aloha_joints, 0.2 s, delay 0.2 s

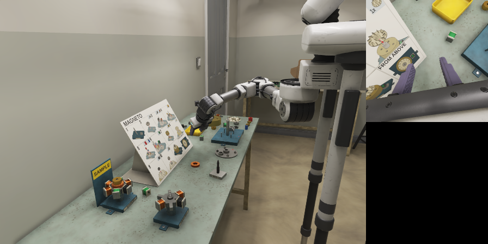R joints 68 94 -94 131 -126 99 97, 696 -120 110, 42 -47 -77, -60 -78 15, 50. Torso joints 615. Base. Camera 295 989 551, 37 -87 -31, -92 -38 -4
[1.184, 1.641, -1.641, 2.290, -2.203, 1.722, 1.689, 0.46, 0.615, 0.000, 0.000, 0.000]

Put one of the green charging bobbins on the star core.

[1.224, 1.726, -1.844, 2.204, -2.334, 1.711, 2.104, 0.46, 0.616, 0.000, 0.000, 0.000]
